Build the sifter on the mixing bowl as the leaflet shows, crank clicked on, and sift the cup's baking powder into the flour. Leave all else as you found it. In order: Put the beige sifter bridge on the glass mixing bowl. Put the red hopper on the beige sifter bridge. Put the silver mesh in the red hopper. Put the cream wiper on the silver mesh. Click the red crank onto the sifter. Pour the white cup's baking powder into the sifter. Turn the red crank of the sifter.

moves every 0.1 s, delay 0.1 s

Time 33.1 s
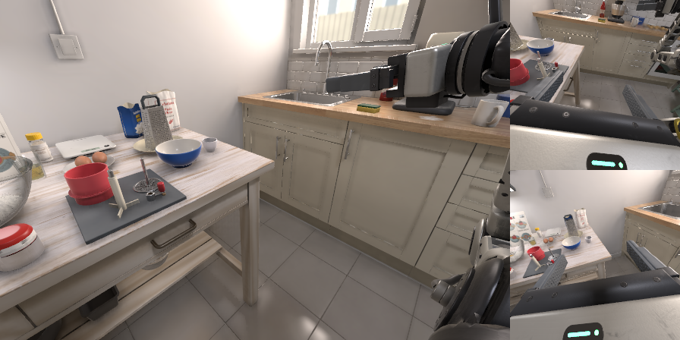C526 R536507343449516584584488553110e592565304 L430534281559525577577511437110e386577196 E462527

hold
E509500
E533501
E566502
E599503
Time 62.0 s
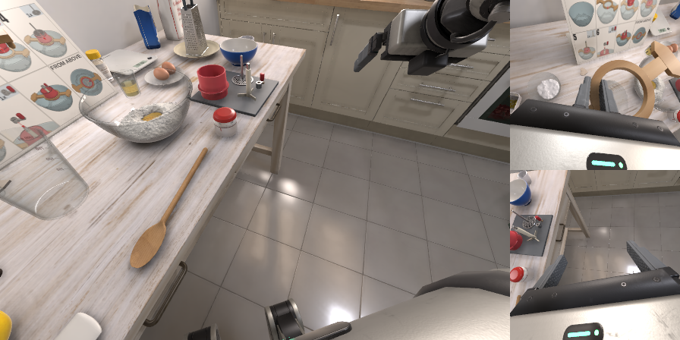C549 R559546350508571570599500489110e616517274 L377529298458572555580500560017e367533222 E484550

R501500499 L501499501 B500500441
B500500434
R501500500 B500500429
R501500500 B500500425
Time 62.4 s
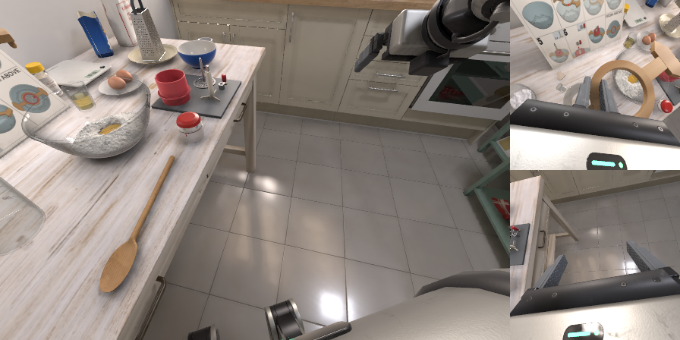C549 R559546350508571570599500489110e616517273 L378529299458572555580500560017e367533222 E484550

B500500422
B500500421
B500500423
B500500426
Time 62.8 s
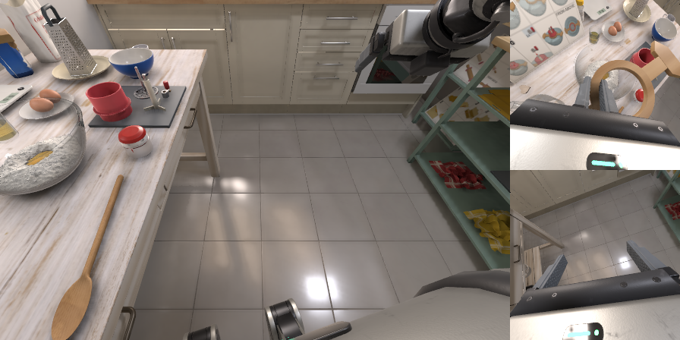C549 R560546350508571570599500489110e616518273 L377529299458572555580500560017e367533222 E484550

B500500431
B500500437
B500500445
R499500500 B500500455
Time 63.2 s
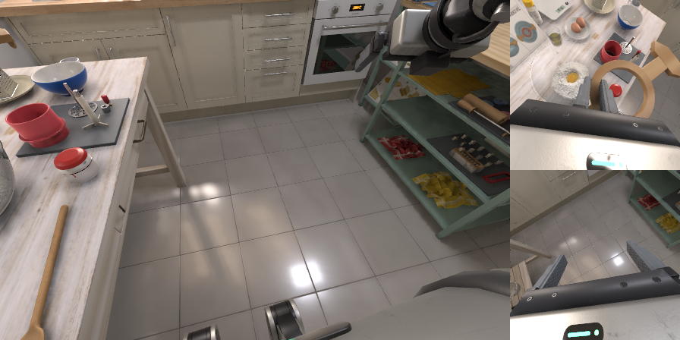C549 R560546350508571570599500489110e616518273 L377529299458572555580500560017e367533222 E484550

B500500465
B500500476
L500500499 B500500488
R499500501 L499500498 B502500497
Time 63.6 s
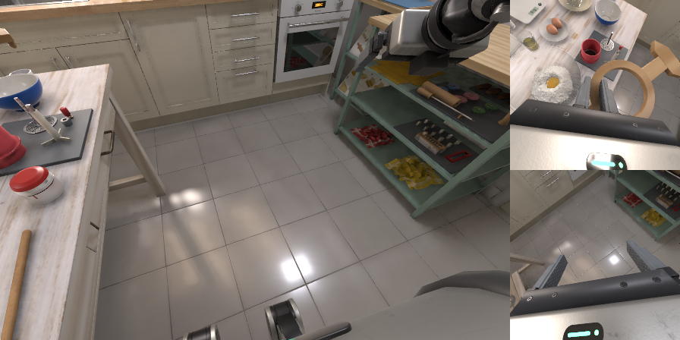C549 R559546350508571570599500489110e616517273 L377529299458572555580500560017e367533223 E484550

B508500500
B516500500
B525500500
B533500500
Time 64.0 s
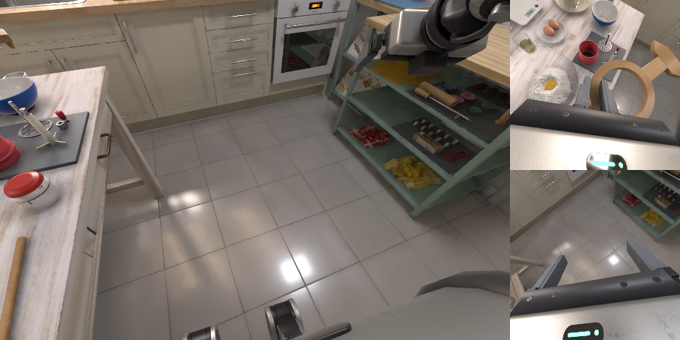C549 R559546350508571570599500489110e616517274 L377529298458572555580500560017e367533222 E484550

B540500500
B546500500
L500500501 B552500500
B557500500
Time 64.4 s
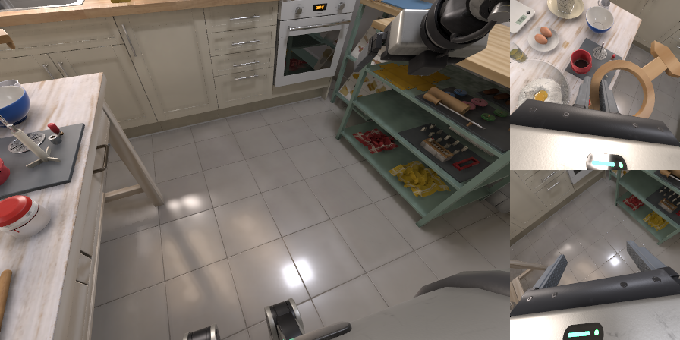C549 R559546350508571570599500489110e616517274 L377529298458572555580500560017e367533222 E484550

B562500500
B566500500
B569500500
B570500500
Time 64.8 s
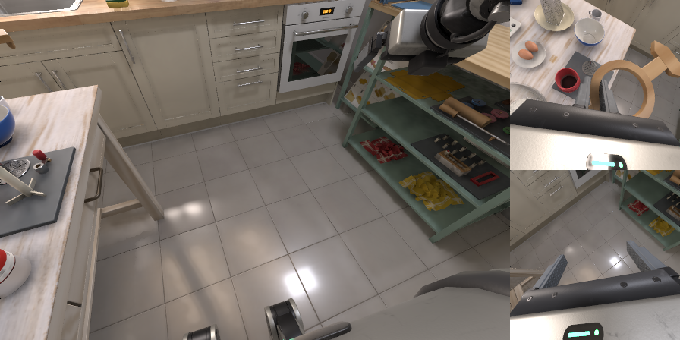C549 R559546350508571570599500489110e616517274 L377529298458572555580500560017e367533222 E484550

B571500500
B571500500
B571500500
B569500500
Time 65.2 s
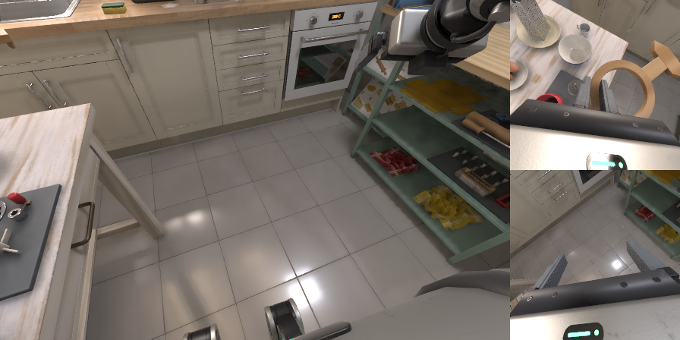C549 R559546350508571570599500489110e615517278 L377529298458572555580500560017e366533225 E484550

B566500500
B562500501
B557500501
B552500500
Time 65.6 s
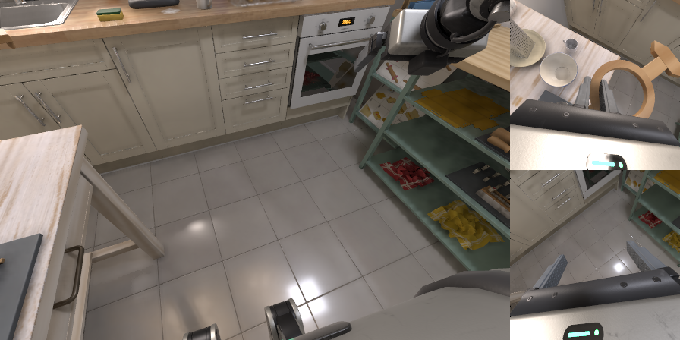C549 R559546350508571570599500489110e616517274 L377529298458572555580500560017e367533222 E484550

B546500500
B539500500
B532500500
B524500500
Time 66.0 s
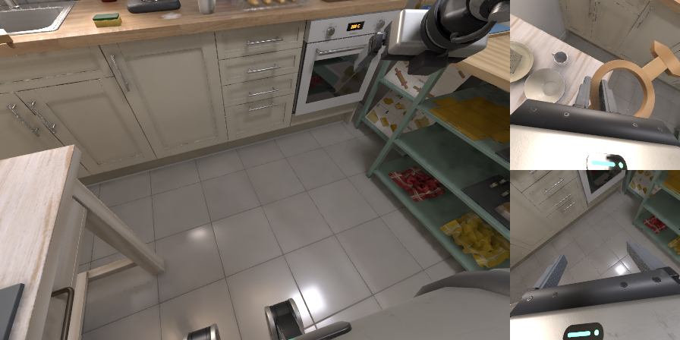C549 R559546350508571570599500489110e616517273 L377529298458572555580500560017e367533221 E484550

B516500500
B508500500
B503500502
B500500506
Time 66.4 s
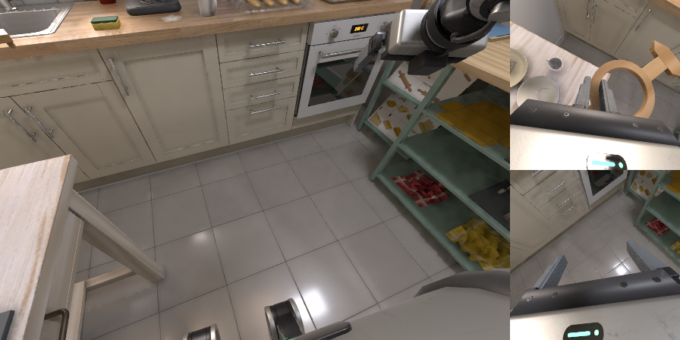C549 R559546350508571570599500489110e616517274 L377529298458572555580500560017e367533222 E484550

B500500513
B501500520
B502500526
R499500500 B502500532
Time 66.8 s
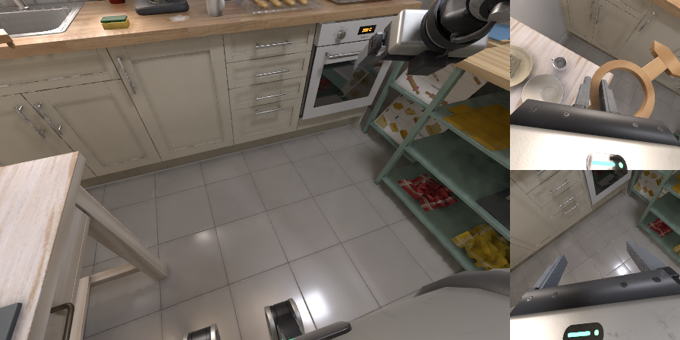C549 R559546350508571570599500489110e616517274 L377529298458572555580500560017e367533222 E484550

R499500500 L500500499 B502500539
R499500500 B503500545
B503500550
L499500500 B503500555
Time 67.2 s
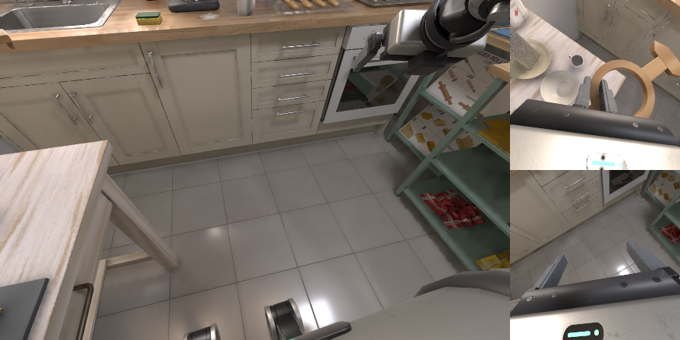C549 R559546350508571570599500489110e615516274 L377529298458572555580500560017e367533221 E484550

L499500499500499500500 B503500560
R499500500 B503500565
B503501569
B503501572
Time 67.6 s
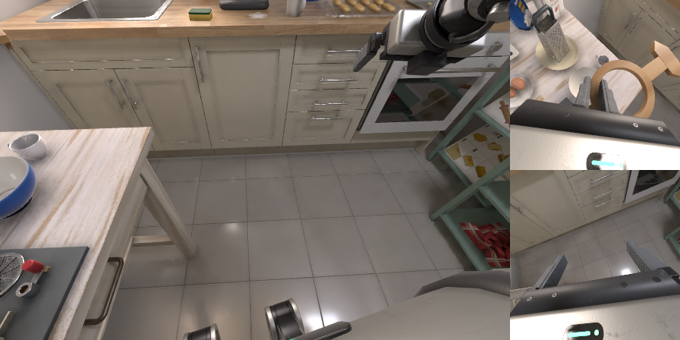C549 R559546350508571570599500489110e614516277 L377529298458572555579500561017e366533218 E484550

B504500575
B504500579
B504500581
B504501583
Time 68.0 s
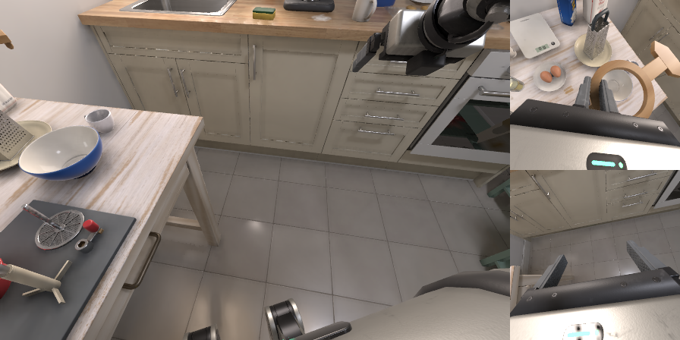C549 R559546350508571570599500489110e615516274 L377529298458572555579500561017e366533221 E484550

B504500584
B504500585
B504500586
B504501585
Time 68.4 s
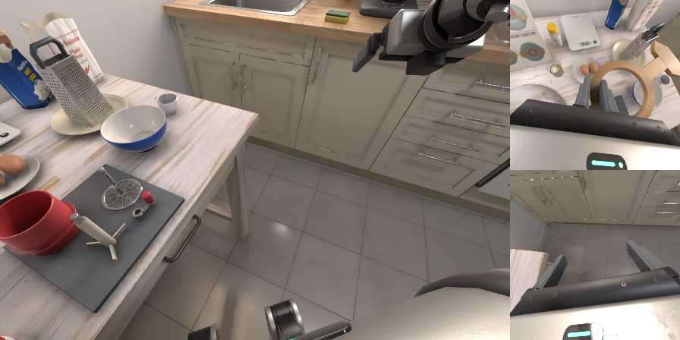C549 R559546350508571570599500489110e615516274 L377529298458572555579500561017e367533221 E484550

B504501584
B504500583
B504500582
B503500580
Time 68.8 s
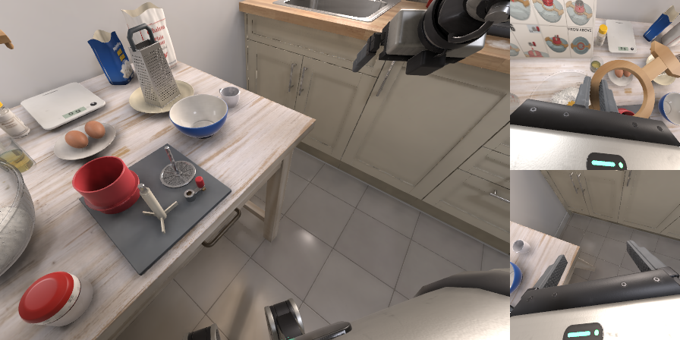C549 R559546350508571570599500489110e614516278 L377529298458572555579500561017e367533217 E484550

B503501577
B504500573
B504500569
B503500565
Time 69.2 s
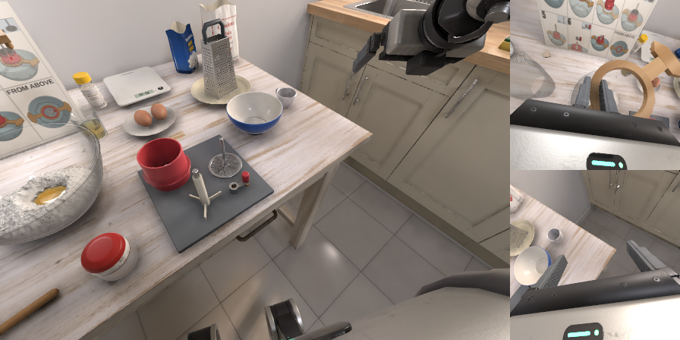C549 R559546350508571570599500489110e615516274 L377529298458572555579500561017e367533221 E484550

B503500561
B503500557
B502500552
B502500546
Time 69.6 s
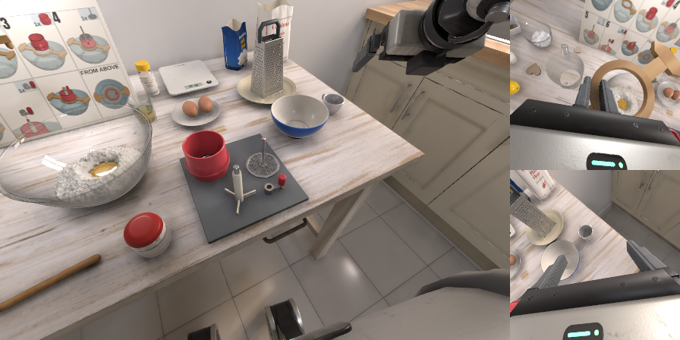C549 R559546350508571570599500489110e615516274 L377529298458572555579500561017e367533221 E484550

R501499499 L501499500 B502500539
R501500500 B502500533
B501500528
B501500522
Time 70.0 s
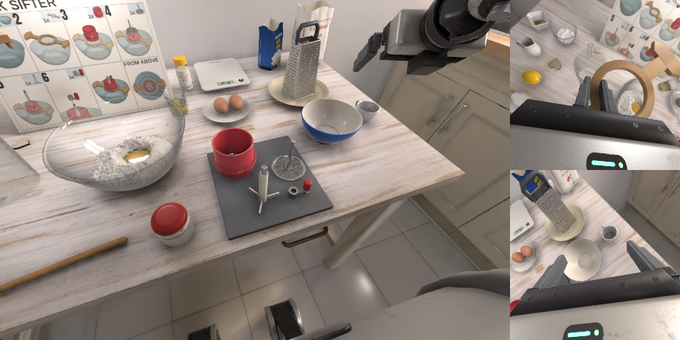C549 R559546350508571570599500489110e615516274 L377529298458572555579500561017e367533222 E484550

B501501515
R501500500 L501500501 B500500508
hold
R501500499
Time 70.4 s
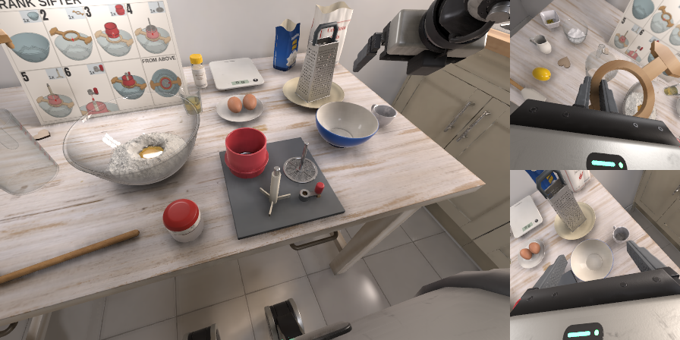C549 R559546350508571570599500489110e616516274 L377529298458572555579500561017e367533222 E484550

hold
R500500500
hold
L500499500
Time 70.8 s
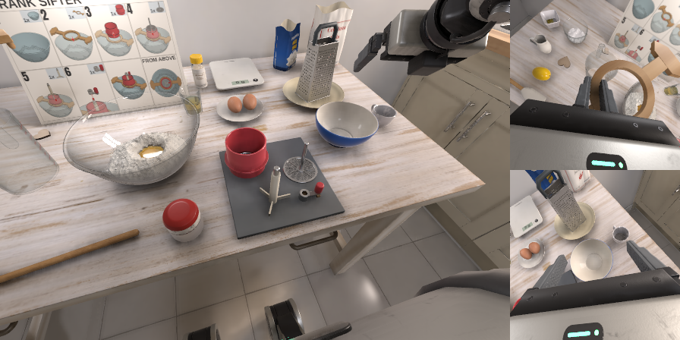C549 R559546350508571570599500489110e616517274 L377529298458572555579500561017e367533222 E484550

hold
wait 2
R500499500 L500498500
R500494500e500494500 L500494500e500494500
R500487500e500487500 L500487500e500487499
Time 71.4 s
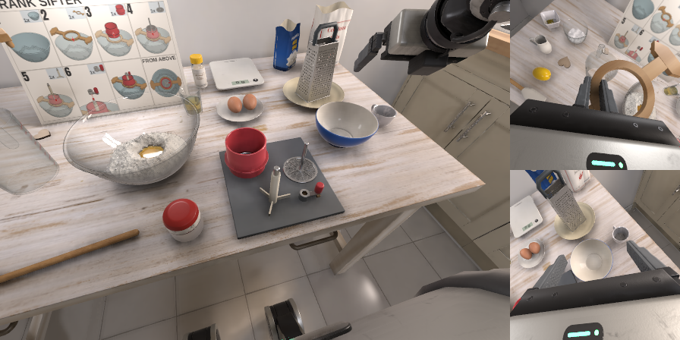C549 R559546350508571570599500489110e616517274 L377528298458572555579500561017e367533222 E484550

R500481500e500481500 L500481500e500481500
R500476500e500478500 L500476500e500479503
R500474500e500477500 L500474500e500479504
R500477500e500478500 L500477500e500479502
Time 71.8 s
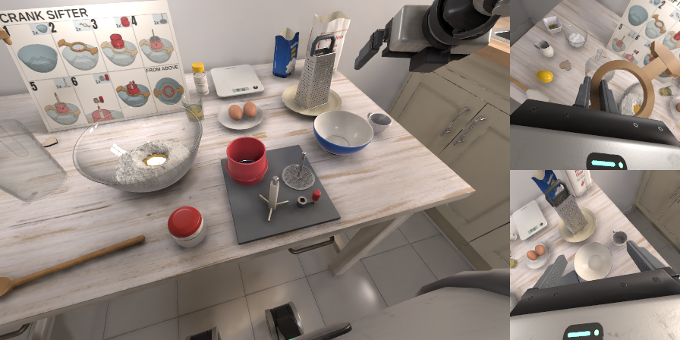C549 R559544350508571570599500489110e616517274 L377527298458572555579500561017e367534223 E484550

R500480500e500480500 L500480500e500479500
R500482500e500482500 L500482500e500481499
R500482500e500482500 L501482500e500482499
R500482500e500481500 L501482500e500481500
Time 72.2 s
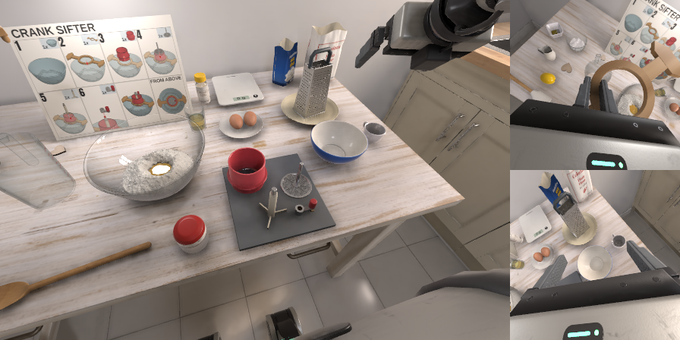C549 R559544350508571570599500489110e615517274 L377527298458572555579500561017e367533223 E484550

R500481500e500481500 L500481500e500481500
R500482500e500482500 L500481500e500482500
R500482500e500482500 L500481499e500482500
R500483500e500483500 L500482500e500482500
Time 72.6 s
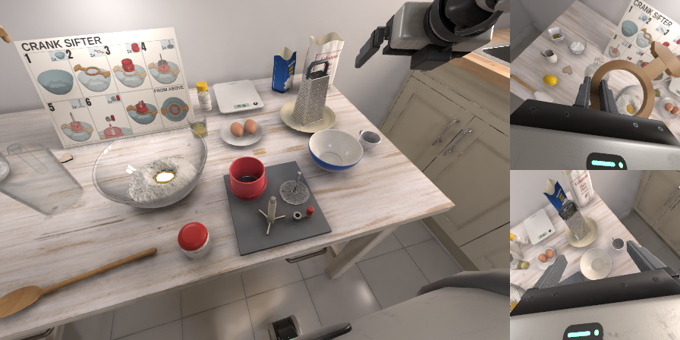C549 R559544350508571570599500489110e615517274 L377527298458572555579500561017e367534223 E484550

R501483500e500483500 L500484500e500483499
R501485500e501483500 L500486500e500482496
R500490500e501486500 L500490500e500484495
hold
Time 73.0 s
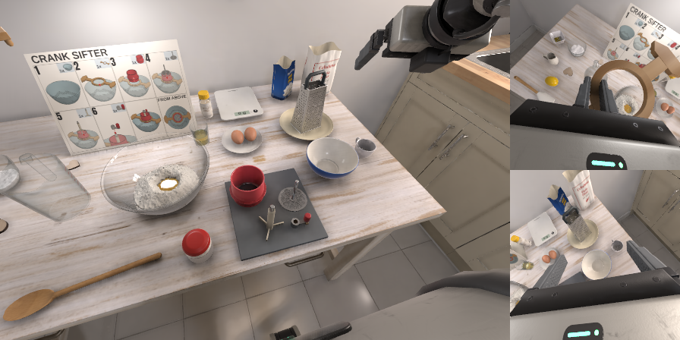C549 R559545350508571570599500489110e616518274 L377529298458572555579500561017e367534223 E484550

L500499500
hold
hold
hold
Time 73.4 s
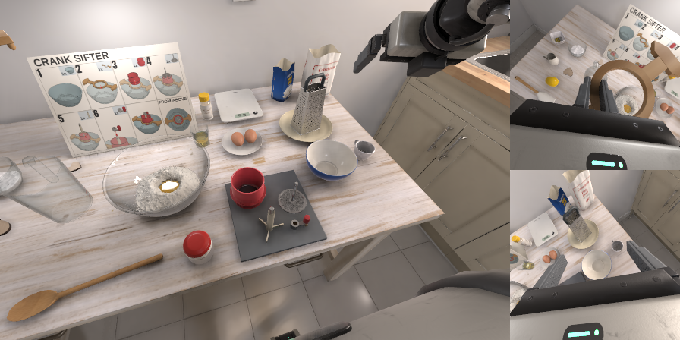C549 R559546350508571570599500489110e616517274 L377529298458572555579500561017e367533222 E484550

L503504503500502500500
L507511507500504500500
L513520512500507500500
L518528517500510500500
L523536522500513499500
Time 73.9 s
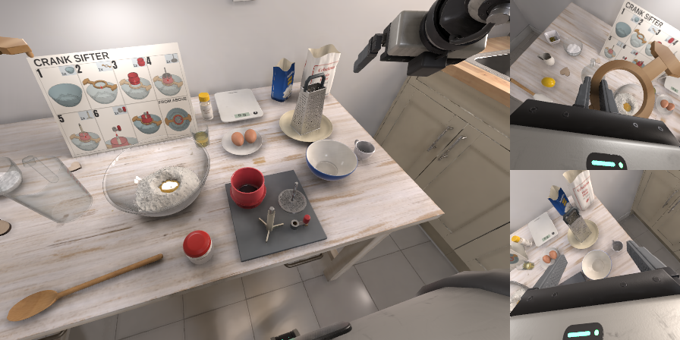C549 R559546350508571570599500489110e616517274 L380534301461572557583500556017e367535222 E484550

L526541524501515499500
L527542525501515500500
L528542525500515500500
L528542525500515499500
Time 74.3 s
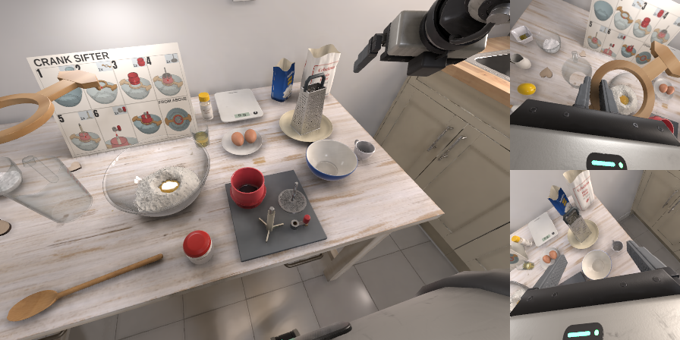C549 R559546350508571570599500489110e616517274 L391551311473572564592500538017e368541222 E484550

L527542525500516499500
L527542524501516500500
L527542524501515500500
L527542524500515500500
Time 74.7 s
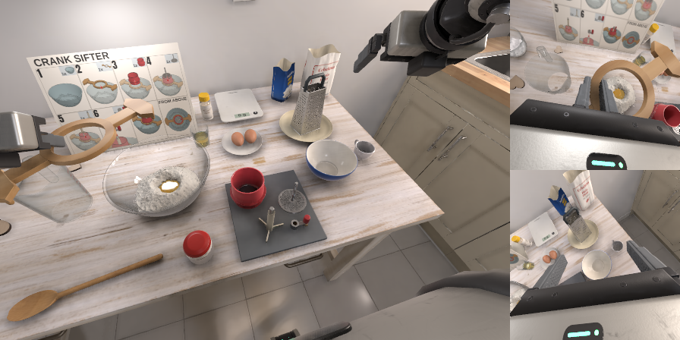C549 R559546350508571570599500489110e616517274 L402569322489572568599500516017e370550227 E484550

L526541524500515500500e510518515
L524538522501513499500
L521532519501512499500
L515523513500509500500
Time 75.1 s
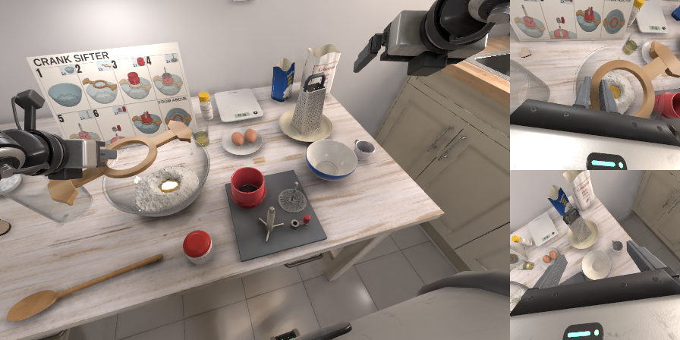C549 R559546350508571570599500489110e616517274 L414587332504572569600500495017e375559233 E484550

L509514508500505500500
L504507504
L501502501500501500500
L500499500
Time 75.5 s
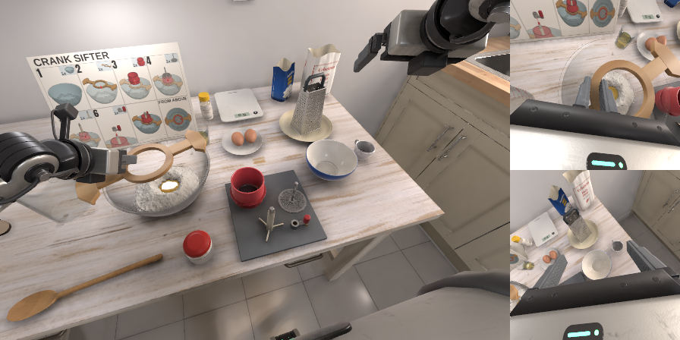C549 R559546350508571570599500489110e616517274 L418594336510572569599499486017e377562236 E484550

hold
hold
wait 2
L502502502
L504504505500500499500
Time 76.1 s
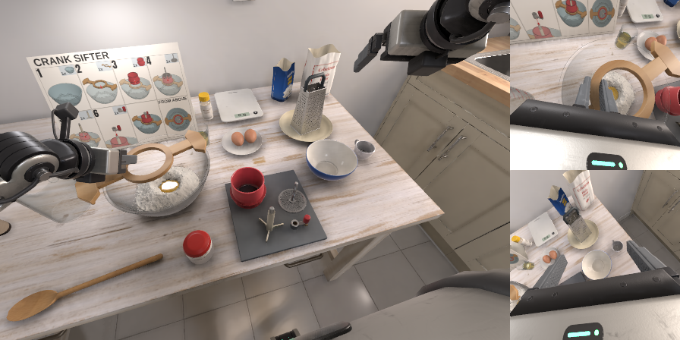C549 R559546350508571570599500489110e616517274 L418594336510572568599500486017e377562236 E484550

L507507506
L507509506499500499500
L504508504
L502504502
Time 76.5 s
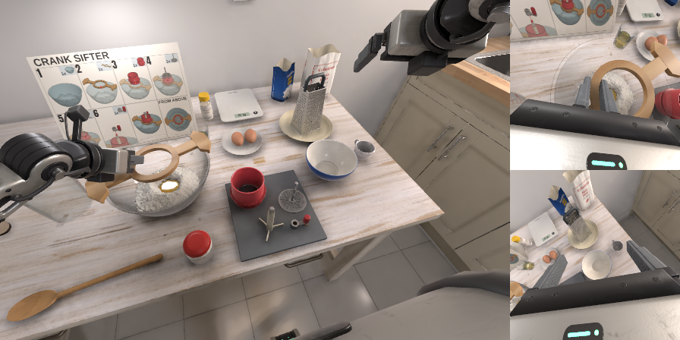C549 R559546350508571570599500489110e616517274 L421598339511573568599498485017e379564238 E484550

hold
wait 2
L500501499
L500504499
L500505500501500500500
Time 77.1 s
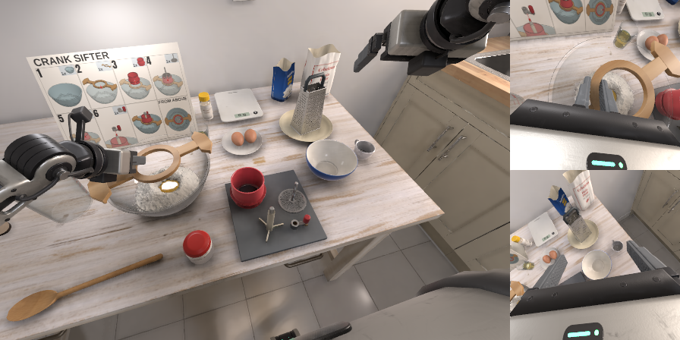C549 R559546350508571570599500489110e616517274 L421599339511573568599498486017e380565239 E484550

L500505500
L500505500
L500506500
L501505500
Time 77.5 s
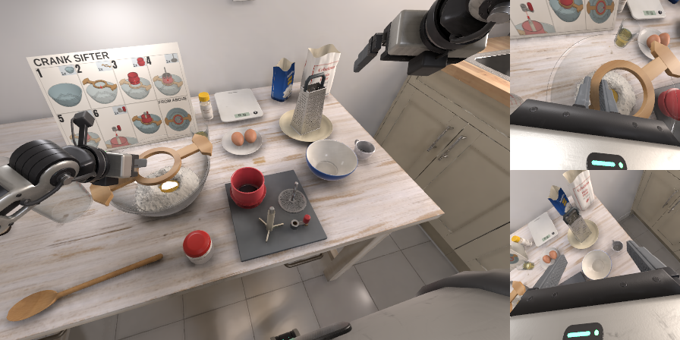C549 R559546350508571570599500489110e616517274 L421601339511572568599499486017e380566238 E484550

hold
hold
L500500500
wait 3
L500500500500500500521
hold
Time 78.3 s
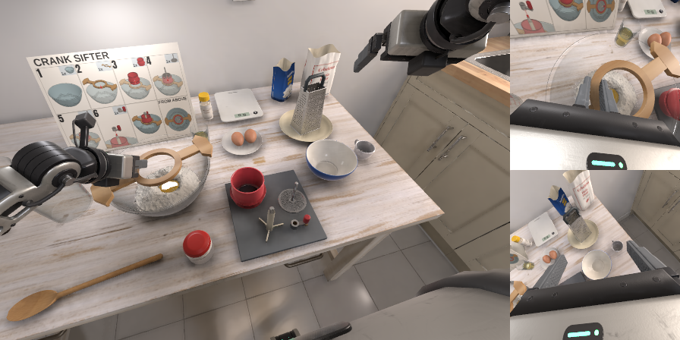C549 R559546350508571570599500489110e616517274 L421601339511572568599499486017e380566238 E484550

hold
hold
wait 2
L500497500
L501493500
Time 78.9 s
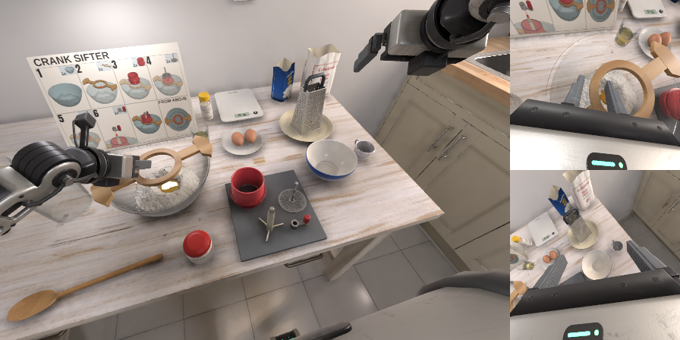C549 R559546350508571570599500489110e616517274 L421601339511572568599499486038e380566238 E484550

L502485500
L506478499499501500500
L515478496498502501500
L526483494498503501500
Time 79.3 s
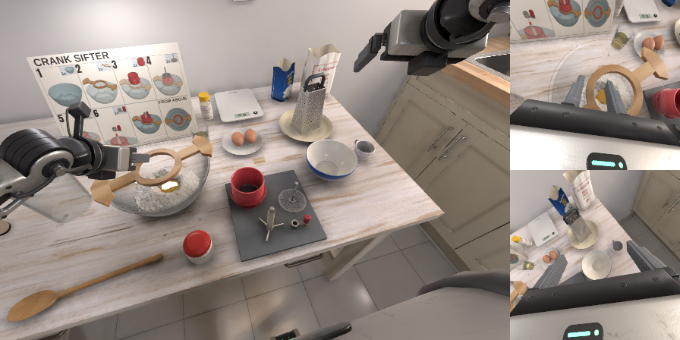C549 R559546350508571570599500489110e616517274 L423594339511573568599499485038e380564239 E484550

L538491491497505501500
L546497490496506501500
L551501488495506502500
L553503488495506502540
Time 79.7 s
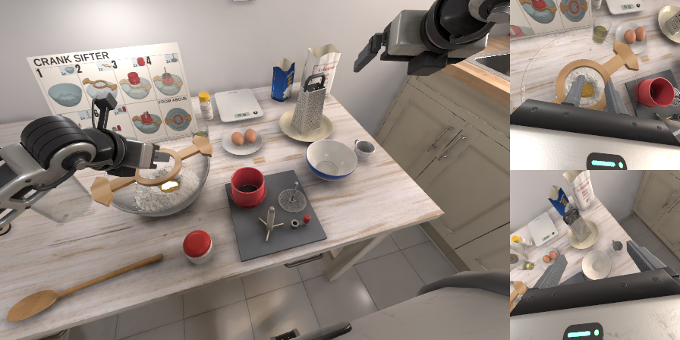C549 R559546350508571570599500489110e616517274 L440591335515576563597499478038e384565246 E484550

L553505488496507502540
L553506488496507501540
L553507487495507501532
L552507487495506502500
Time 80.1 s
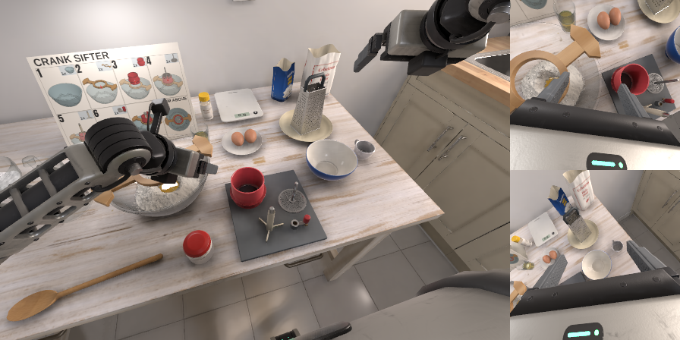C549 R559546350508571570599500489110e616517274 L460593330518580557595500469090e395569257 E484550

L548506489496506502500
L542505491496505501500
L530504493497504501500
L518502495
